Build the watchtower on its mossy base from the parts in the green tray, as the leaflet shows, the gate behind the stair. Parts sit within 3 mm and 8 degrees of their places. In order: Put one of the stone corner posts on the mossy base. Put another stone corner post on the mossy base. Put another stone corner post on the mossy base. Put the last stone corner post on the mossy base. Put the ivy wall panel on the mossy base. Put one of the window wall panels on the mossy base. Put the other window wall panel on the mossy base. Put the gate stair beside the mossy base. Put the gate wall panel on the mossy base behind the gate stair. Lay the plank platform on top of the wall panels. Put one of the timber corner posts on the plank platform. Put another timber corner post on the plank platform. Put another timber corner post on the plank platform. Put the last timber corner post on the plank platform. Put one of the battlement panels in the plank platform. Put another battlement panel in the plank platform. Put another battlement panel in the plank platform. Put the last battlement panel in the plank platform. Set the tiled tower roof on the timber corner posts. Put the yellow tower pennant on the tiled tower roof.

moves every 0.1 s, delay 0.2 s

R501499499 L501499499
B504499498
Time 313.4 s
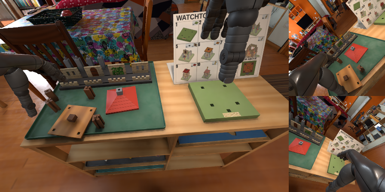C549 R523524292500600500517500599096t515488623i521606624m504606625r487607622l472604602e593497249 L433555304500600499483499401096t515512623i521394624m504394625r487393622l472396602e366546254

B516495492
B531491484
B543487478
B549485474
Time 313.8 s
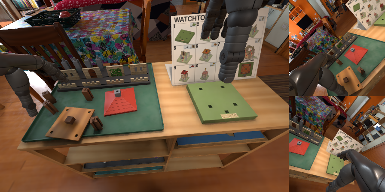C548 R523523293501600500517499599096t515488623i521606624m504606625r487607622l472604602e593498250 L434555305501600500483500401096t515512623i521394624m504394625r487393622l472396602e366546253

B550484474
B546486476
L499497496 B535489482
B521494489
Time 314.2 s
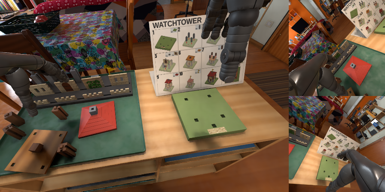C549 R523524293500600499517501599096t515488623i521606624m504606625r487607622l472604602e591497247 L433555304500600499483499402096t515512623i521394624m504394625r487393622l472396602e364545250

hold
hold
hold
hold
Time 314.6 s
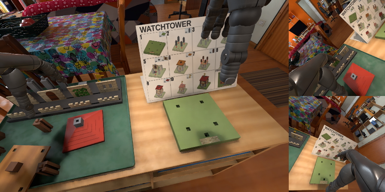C549 R523523291500600500517500599096t515488623i521606624m504606625r487607622l472604602e593497248 L433555303500600499483499401096t515512623i521394624m504394625r487393622l472396602e365545253

hold
hold
hold
hold
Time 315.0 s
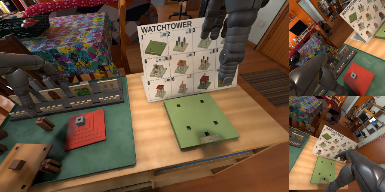C549 R523524293500600499517501599096t515488623i521606624m504606625r487607622l472604602e593497249 L433555304500600499483499402096t515512623i521394624m504394625r487393622l472396602e365546253

hold
hold
hold
Lr500501500
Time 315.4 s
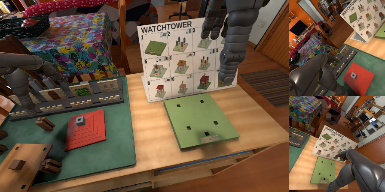C549 R523523292500600500517500599096t515488623i521606624m504606625r487607622l472604602e593497249 L433555304500600499483499401096t515512623i521394624m504394625r487393622l472396602e366546254

Li501500500m501500500r500518501l500505503
Li502500500r500547490l503533506
Lm502500500r502563461l507560489
Li502500500r502546449l507559460
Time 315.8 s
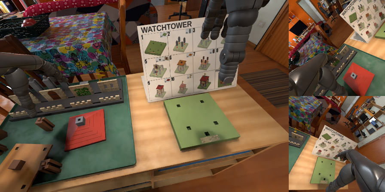C549 R523524292500600500517500599096t515488623i521606624m504606625r487607622l472604602e593497249 L433555304500600499483499401096t515512623i522394624m504394625r487403623l472398604e366546254

Lr502521459l503532455
Lr501503482l501507468
Lr501500496l500499491
R502499498 L500499500t500498501i500505501m500502500r500499495l501499495
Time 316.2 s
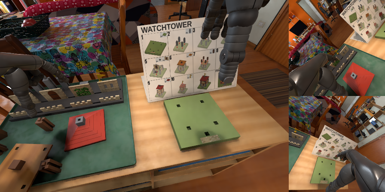C549 R523524292500600500517500599096t515488623i521606624m504606625r487607622l472604602e593497249 L433555304500600499483499401096t515512623i524395624m506394625r490460572l478462567e366546254

R514500496500499500500 L493501507500498500500t500493501i500511501m500508500
R529501494500498500500 L484504516500496500500t500489501i500514501m500512500
R544502491500497500500 L475507525500495500500t500488501i500512500m500512500
R553502489500497500500 L469509531501494500500t500487500i500511500m500512500
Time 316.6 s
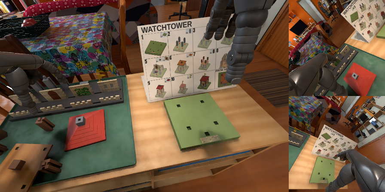C549 R527524292500600500516500599096t515488623i521606624m504606625r487607622l472604602e595498248 L431556306501600499485499401092t515508624i524403626m506399625r490460567l479461560e366546253

R557502488500496500500e542527471 L465511534501493501500t500488500i500511500m500512500
R558503489500496500500e540529467 L464511535501492501500t500488500i500511500m500512500
R557503489500496500500e535530467 L464511536500492500500t500488500i500511500m500512500
R557503489500496500500e531531466 L464511536500493500500t500489500i500505500m500510500
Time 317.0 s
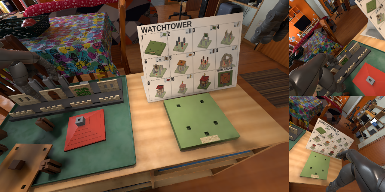C549 R551525287500600500511500599096t515488623i521606624m504606625r487607622l472604602e615510236 L416561321500600499495499400058t515491624i524419626m506416625r490460566l479461559e363548249

R557502488500496500500 L464511536501493501500t500497500i500504500m500505500
R557503488500496500500 L465510535501492501500t500498500m500503500
R557503489500496500500 L465510535501492501500i500502500
R558503489500496499500 L465511536501493500500t500492499i500505499m500504499r500500498l500500499
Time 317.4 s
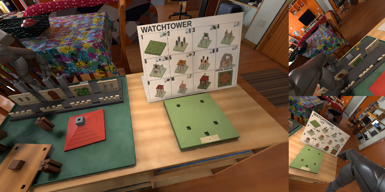C549 R571526283499600500506500600096t515488623i521606624m504606625r487607622l472604602e624520225 L403565334500600499504499400043t515483625i524425626m506425625r490460566l479461559e364549250

R557503489500497499500 L466512534501493500500t500499500i500501500m500501500r500500499l500501500
R557503488500497499500 L469513531501493500500t500499500i500499500r500501500l500500501
R554502489500496500500 L477512523501495501500r500500501l500500501
R552502489500496500500 L485511516501497501500
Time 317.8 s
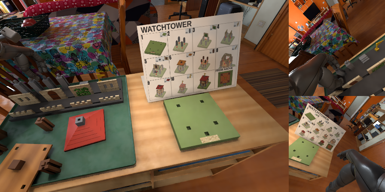C549 R594528279500600500500500600096t515488623i521606624m504606625r487607622l472604602e630532212 L388570348501600499514499401036t515479624i524428625m506427625r490460565l479461559e366550255

R542502491500497500500 L493506508
R531501493
R517500496500499499500
hold
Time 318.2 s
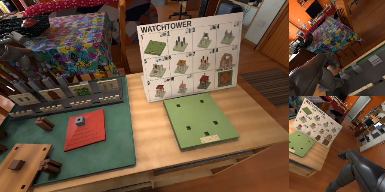C549 R613529276499600500495500600096t515488623i521606624m504606625r487607622l472604602e632539204 L383574354500600499518499402038t515480624i524426625m506427625r490460566l479461560e367551259

hold
hold
L500499499
hold
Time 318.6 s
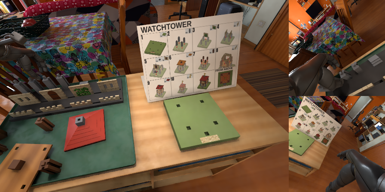C549 R616530275500600500495500600096t515488623i521606624m504606625r487607622l472604602e632540203 L383574354500600500518500402038t515480624i524426625m506427625r490460566l479461560e367551259

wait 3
R500498498 L501498499
hold
hold
L500498499
hold
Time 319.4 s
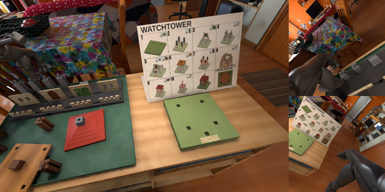C549 R616529275500600500495500600096t515488623i521606624m504606625r487607622l472604602e632540203 L383574354500600500518500402038t515480624i524426625m506427625r490460566l479461560e367551259

hold
L499506499
L499513500
L499520500e498501496
L499521500501501500500e498501496
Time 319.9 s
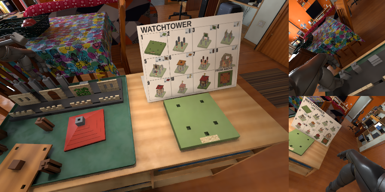C549 R616529275500600500495500600096t515488623i521606624m504606625r487607622l472604602e632540203 L383576354500600500518500402038t515480624i524426625m506427625r490460566l479461560e367552259

L499518500e498501496
L500514499
L500507499
hold
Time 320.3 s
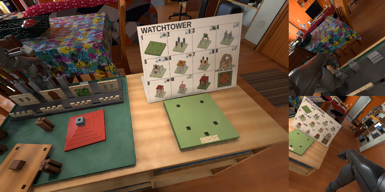C548 R616530275500600500495500600096t515488623i521606624m504606625r487607622l472604602e632540203 L383585355500600500517500401038t515480624i524426625m506427625r490460566l479461560e366553256

L500499499
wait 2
Lt500494500i500506500m500506500
Lt500488500i500511500m500511500
Lt500488500i500512500m500512500
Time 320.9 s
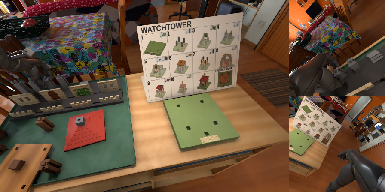C549 R616529275500600500495500600096t515488623i521606624m504606625r487607622l472604602e632540203 L383586355500600501517501401037t515479624i524427625m506428625r490460566l479461560e366553256

Lt500497499i500502499m500502499
Lt501492497i499503498m500503498r500500498l500500498
Lt501484495i499506498m500506497r500500497l501500497
Lt501482495i499508498m500508497
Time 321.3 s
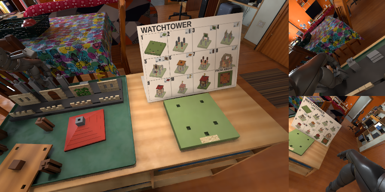C549 R616529275500600500495500600096t515488623i521606624m504606625r487607622l472604602e632540203 L383585355500600501517501401022t515472625i524435625m506435625r490460566l479461560e366553256

Li499509498r500500497l501499497
L500495499m500509497r500500497
L500490499l501500498
L500486499r500500497l500500498
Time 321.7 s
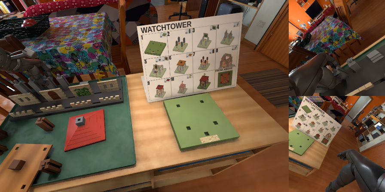C549 R616529275500600500495500600096t515488623i521606624m504606625r487607622l472604602e632540203 L383586355500600500517500401019t515469624i524435625m506435625r490460563l479460556e366553256

L500485499
L500488499r500499497l500500498
hold
Lt502484495r500499498l500499498
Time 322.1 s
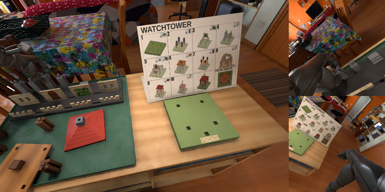C549 R616529275500600500495500600096t515488623i521606624m504606625r487607622l472604602e632540203 L383580355500600501517501401019t515470624i524436625m507436625r490460559l479460554e366552257

hold
hold
L500483499r500499499l500499499
L501465499
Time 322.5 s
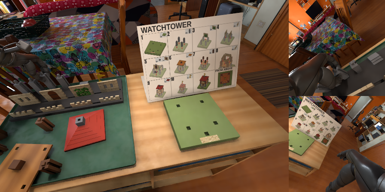C549 R616529275500600500495500600096t515488623i521606624m504606625r487607622l472604602e632540203 L383580355500600501517501401019t516470624i524436625m507436625r490459557l478459552e366552257

R500499499 L503450499500501500500
L508446498500502500500m499508497r499499499
L522451495500507500500
L537462491500512500500e509489515
